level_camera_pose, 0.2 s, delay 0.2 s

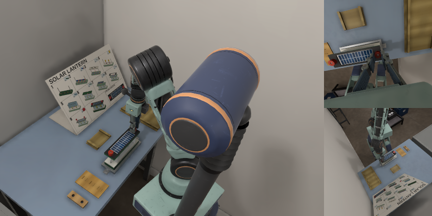R 5 896 765, 0 100 0, 45 0 89, 22. Base. Camera 1025, 11 70 71, 99 -15 0
R501724441500600500545500589022 B500500500

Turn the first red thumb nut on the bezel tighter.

R501724441500600500549500587038
